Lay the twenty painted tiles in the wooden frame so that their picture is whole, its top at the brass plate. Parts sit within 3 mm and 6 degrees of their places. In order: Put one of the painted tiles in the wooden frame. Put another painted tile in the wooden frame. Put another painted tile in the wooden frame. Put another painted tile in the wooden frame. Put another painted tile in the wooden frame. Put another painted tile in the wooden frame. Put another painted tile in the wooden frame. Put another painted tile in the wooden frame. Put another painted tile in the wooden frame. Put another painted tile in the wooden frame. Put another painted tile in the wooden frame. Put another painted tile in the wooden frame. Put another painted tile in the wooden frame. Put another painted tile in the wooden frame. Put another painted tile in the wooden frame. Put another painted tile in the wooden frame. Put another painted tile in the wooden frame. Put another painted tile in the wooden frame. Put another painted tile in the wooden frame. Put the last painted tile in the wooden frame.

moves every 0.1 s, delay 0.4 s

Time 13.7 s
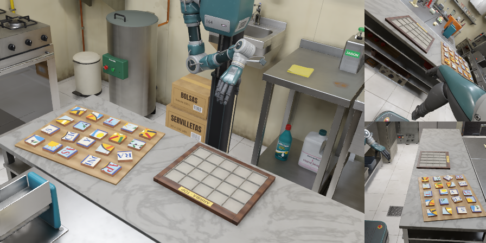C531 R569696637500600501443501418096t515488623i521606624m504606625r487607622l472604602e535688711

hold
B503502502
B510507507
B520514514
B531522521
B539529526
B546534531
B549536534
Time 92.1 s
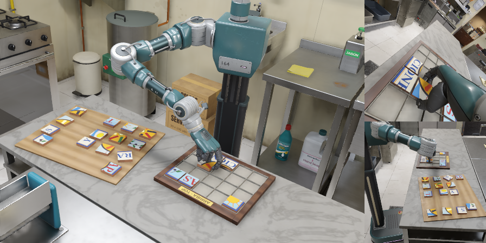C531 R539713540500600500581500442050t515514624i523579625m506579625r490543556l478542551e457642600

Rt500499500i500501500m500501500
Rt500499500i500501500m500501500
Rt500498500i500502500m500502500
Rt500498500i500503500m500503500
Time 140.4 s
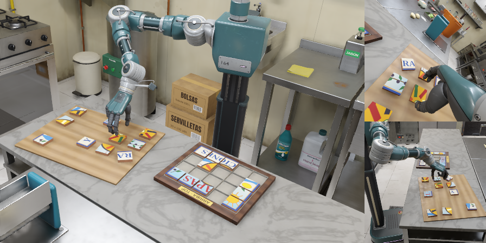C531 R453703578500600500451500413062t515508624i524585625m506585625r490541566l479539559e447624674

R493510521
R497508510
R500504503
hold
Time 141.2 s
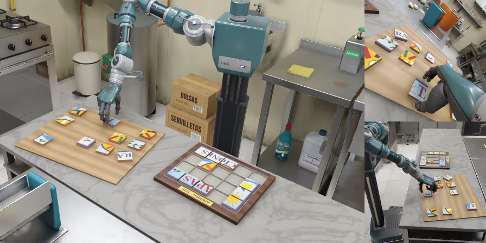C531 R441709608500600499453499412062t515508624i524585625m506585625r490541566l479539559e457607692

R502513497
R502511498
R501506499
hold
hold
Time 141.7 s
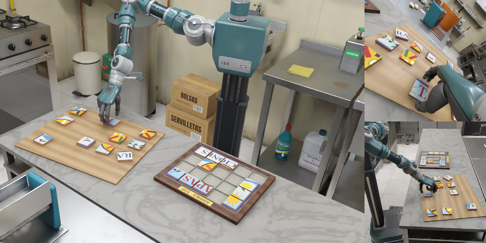C531 R441711607500600500454500411062t515508624i524585625m506585625r490541566l479539559e456609691

hold
hold
hold
hold
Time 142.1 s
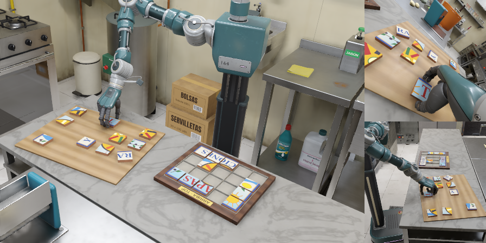C531 R441714607500600500454500411062t515508624i524585625m506585625r490541566l479539559e455611690

hold
R501500500t500506500i500494500m500494500
R501501500t500511500i500489500m500489500
Rt500504500i500498500m500498500
Rt500508499i499497500m500498499r500500498l500501498
Rt501514498i499495499m500496498r500500497l501500497
Rm500494499l501501497
Rt501514498i500491499m500492499r500500497l501501497
Rr500500497
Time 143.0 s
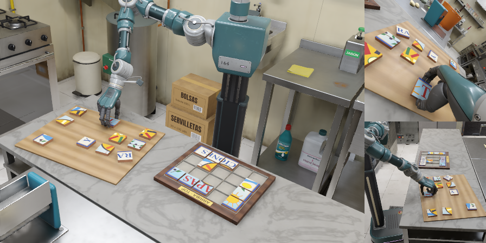C531 R441715606500600500454499411051t515513625i524579625m506579626r490541566l479539559e455612690

R502497500l500500498
R502492500r500500497l500500498
R502487499
R506484493r500501497l500501498
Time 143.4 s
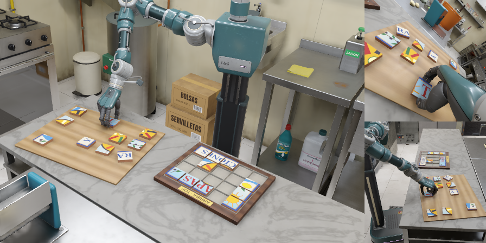C531 R441715607500600500454500411049t515515624i524580625m506580625r490541563l479540556e455612690

R513483486
R522485475501501500500
R529488466500502500500r499501498l500501499
R535491457
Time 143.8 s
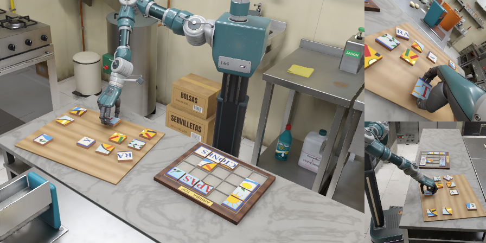C531 R441712606500600500454499411049t515515624i524579625m507579625r491540559l479540553e456610690

R540492452500501500500
R543493450500502500500
R543494451500502501500
R544495452500502501500
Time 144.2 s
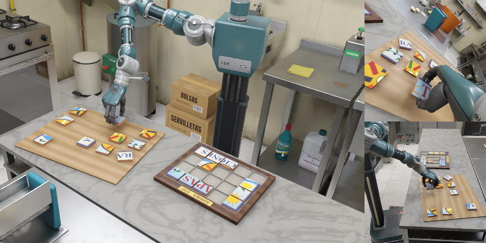C531 R449706596500600500453500412049t515515624i524579625m507579625r490542557l479541552e453612687

R544496453e494540438
R545497453500502500500e501537433
R545498454e508533432
R546499455499502500500e515530433
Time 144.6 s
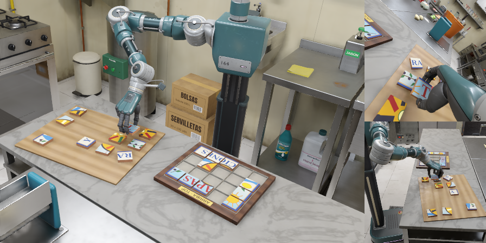C531 R464703578500600500451500413049t515515624i524579625m507579625r490542556l478542551e445629668

R547499455e521525434
R548500456500501500500
R549500457500502501500
R549501458
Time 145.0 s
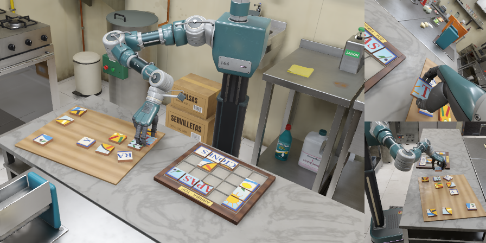C531 R482702557500600500449500414049t515515624i524579625m507579625r490542556l478542551e445646639

R549502458499501500500e540510447
R549503458499502500500e542506451
R550503459e547505454
R551504460499502500500e550505459
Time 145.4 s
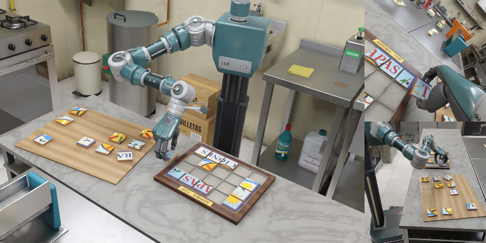C531 R504703535499600501446500416049t515515624i524579625m507579625r490542556l478542551e456657611

R549506461e551503464
R542508467499501500500e546501472
R533508474499501500500
R522509483
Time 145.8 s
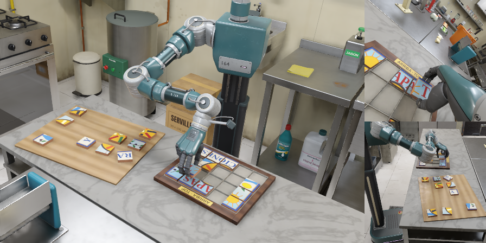C531 R525704516499600500444500417049t515515624i524579625m507579625r490542556l478542551e475660589

R513509491
R506505496
R502501499
hold
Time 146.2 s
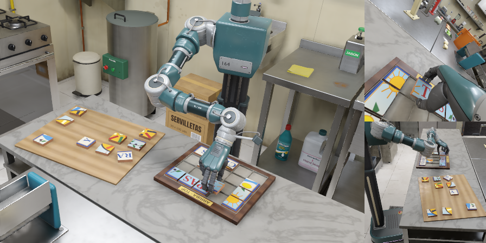C531 R541707502499600500442500418049t515515624i524579625m507579625r490542556l478542551e494661576

hold
hold
R499501502500501500500
R497503503500502499500t501511499i499494500m499494499r500501500
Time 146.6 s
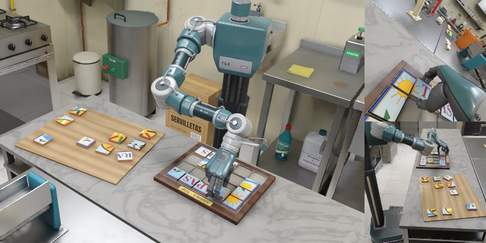C531 R546710498499600500442499418049t515515624i524579625m507579625r490542556l478542551e499662574

R498505502t501510499m499495499
R500506501500500500500t501509499
R502506501i500495499m500496499
R502506501t500508499
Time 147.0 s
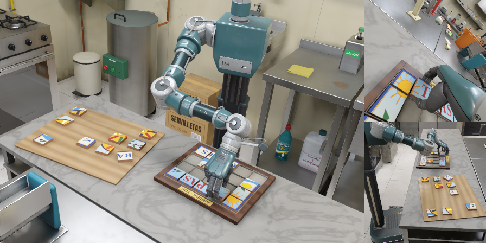C531 R546710498499600500442499419049t515515624i524579625m507579625r490542556l478542551e498662575

hold
hold
Rm500497500
Ri500496500
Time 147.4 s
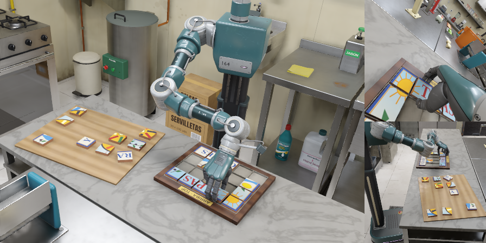C531 R545713499500600500441500419050t516514624i524579625m506579625r490543556l478542551e498663575

hold
hold
R500500500t500504500i500498500m500498500
Rt500499500i500499500m500499500
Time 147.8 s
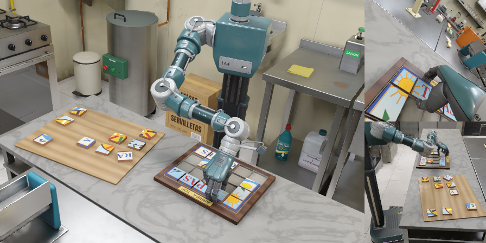C531 R545714499500600500441500419050t515514624i524579625m506579625r490543556l478542551e498664576

Ri500501500m500501500
Rt500499500i500502500m500502500
Rt500498500i500503500m500504500
Rt500497500i500503500m500505500
Rt500496500i500504500m500507500r500499502l500498502
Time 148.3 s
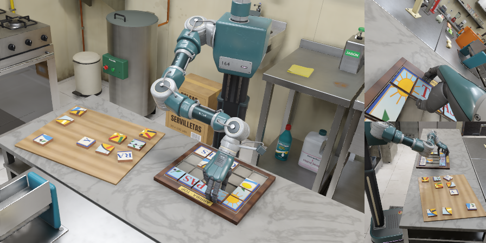C531 R545714499500600500441500419051t515513624i524579625m506579626r490543556l478542551e498664576

Rt500498500m500506500r500498506l501497503
Rt500499500m500505500r500500505l501498505
Rr500499503l500499504
Rr500500502l500500503
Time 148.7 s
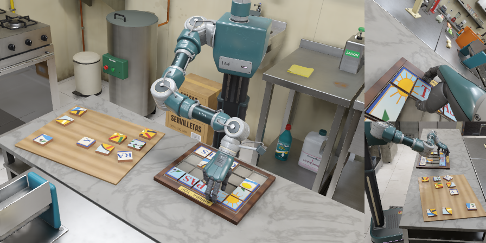C531 R545714499500600500441500419055t515511624i524582625m506581625r490543556l478542551e498664576

R501500502r500500502
Rm500500501r500500502l501500502
Rm500498500r500500502
Rl500500502
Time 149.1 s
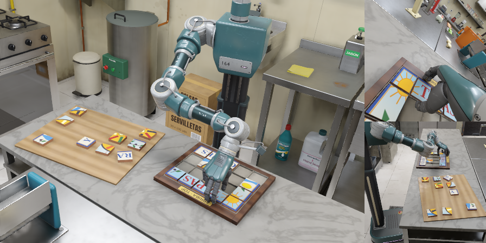C531 R545714498500600500441500419063t515508624i524585625m506587625r490541562l479539556e498664576

Rm500497500r500499501
R501496501m500497500r500499501
R501490501
R496486502m500499500r500500501
R488485505
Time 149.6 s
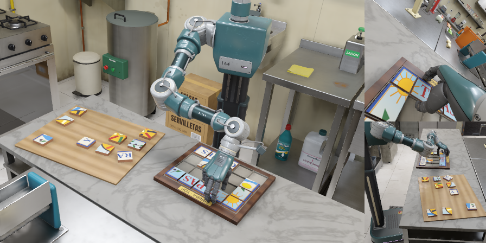C531 R545714499500600500441500419063t515508624i524585625m506587625r490541565l479539559e498664576

R477486511501499500500m500501500e475492507
R465488516e465492514
R454490519500499500500e458494522
R447492522500499500500e454496530
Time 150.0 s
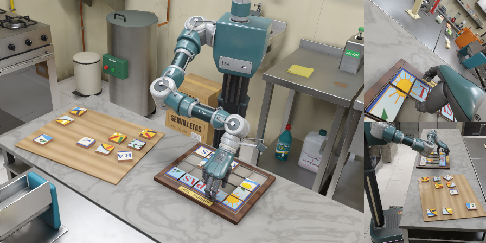C531 R544711499500600500441500419062t515508624i524585625m506585625r490540566l478539560e497663576

R443494524500499500500e453494535
R442495525500499500500e455492539
R442495525500499500500e458491542
R443496524501498500500e462489543
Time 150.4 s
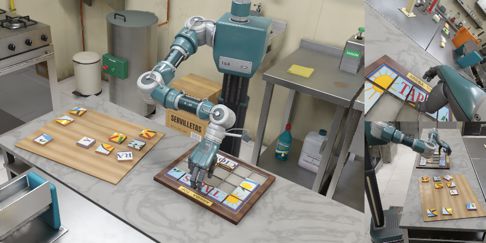C531 R530705505500600500442500419062t515508624i524585625m506585625r490540566l478539560e483660582

R443497524e466488545
R443498524e470487547
R442498525500499500500e474485548
R442498525e478484547
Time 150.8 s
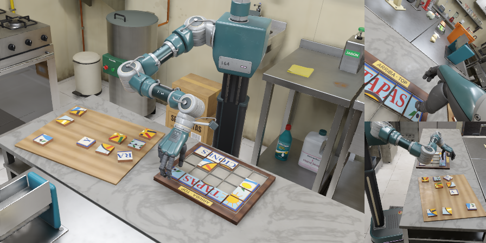C531 R505703516500600500443500418062t515508624i524585625m506585625r490540566l478539560e463657599

R442499524500499501500e482484545
R442500524500499501500
R442500524500499500500
R442500525500499500500
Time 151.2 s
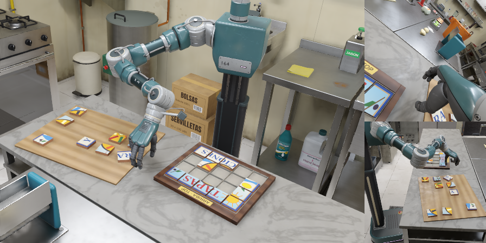C531 R479702526500600500445500416062t515508624i524585625m506585625r490540566l478539560e450651619

R442500525500499500500
R443500525500499500500
R443501524500499500500
R442502524500499500500
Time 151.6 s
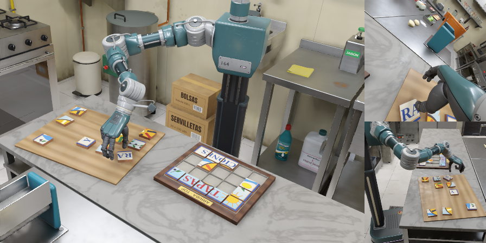C531 R457702536500600500446500416062t515508624i524585625m506585625r490540566l478539560e444644637

R442503525500499500500
R442503525500499501500e500492510
R443504525500498501500
R443505524
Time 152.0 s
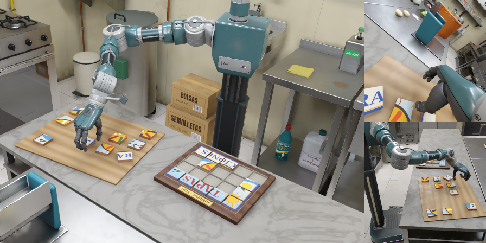C531 R429703548500600500448500415062t515508624i524585625m506586625r490540566l478539560e443639650

R448507522
R457507518500499501500
R470508514
R482508509
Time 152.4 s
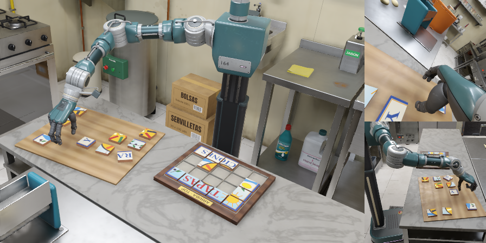C531 R403704559500600500450500414062t515508624i524585625m506586625r490540566l478539560e443636655

R492506505
R498502502
hold
hold
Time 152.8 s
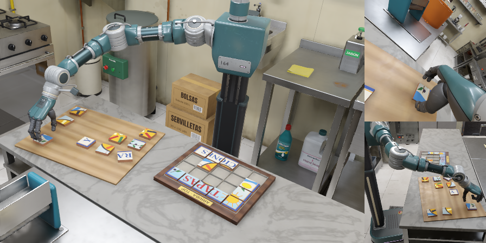C531 R383708567500600500451500413062t515508624i524585625m506586625r490540566l478539560e443639651

hold
R502499501
R503499501
R503498501
hold
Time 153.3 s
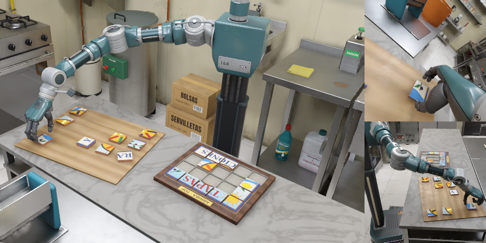C531 R381710568499600500451500413062t515508624i524585625m506586625r490540566l478539560e443640650

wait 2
R501505501500499499500
R501511502
R501512502
R501508502
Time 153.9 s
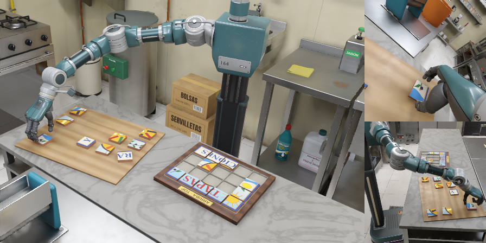C531 R381709568499600500451500413062t515508624i524585625m506586625r490540566l478539560e443640650

R502503501
hold
hold
hold
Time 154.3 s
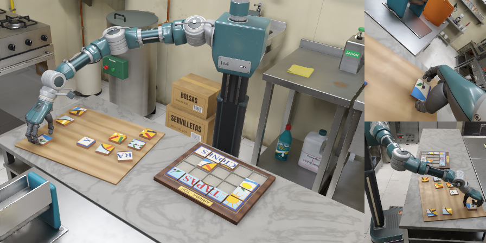C531 R381713568501600500452501413062t515508624i524585625m506586625r490540566l478539560e443642649

R502499501499501501500t500506500i499494500m500494500
R502500501t500511500i499489500m500489500
R502500501t500505500i500498500m500498500r500500499
Rt500508499i500498499m500498499r500500498l501501498
Rt501514498i500496499m500497498r500500497
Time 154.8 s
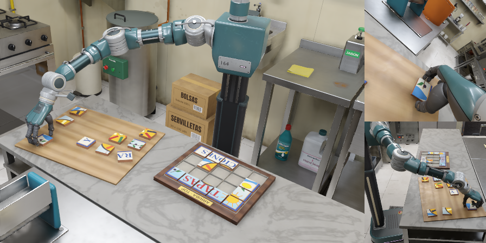C531 R381714568500600500451501413062t515508624i524585625m506586625r490540566l478539560e443642649

Ri499494500m500494499r500500497l501500497
Rt501514499i499491500m500492499r500500497l501500497
Ri499490499r500500497
R502497501r500500497l500500498
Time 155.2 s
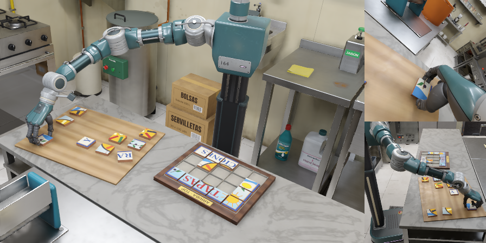C531 R380715568500600500451499413052t515513624i524580625m506580625r490540566l478539560e444642649

R502491501t501514498r500500497l500500498
R503486500
R510482499t501515498i500493500r500501497l500501498
R520482499
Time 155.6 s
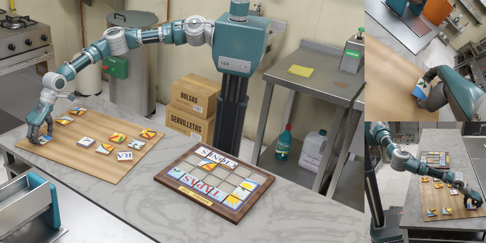C531 R380715568500600499451499413049t515515624i523579625m507580625r490540561l479540556e444642649

R533484497500501500500
R544487496i499492499r499501499l500501499
R555489494500501500500
R561492493500501500500
